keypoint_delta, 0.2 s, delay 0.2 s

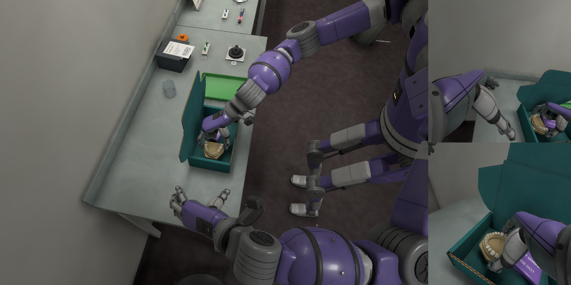R -10 717 387, -2 94 -34, -100 0 7, 46, tips 15 5 124, 15 87 126, 6 45 63, -10 43 56. L -35 564 178, 2 71 71, 100 0 -3, 96, tips 15 12 123, 21 -106 124, 4 -106 125, -13 -107 122. Base. Camera 765, -1 87 49, 100 1 0

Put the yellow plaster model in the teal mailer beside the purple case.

R499527501485501500516501498t501520499i501481499m500500500r500499500 L500500500i500500500m500500500r500500500 B500500500
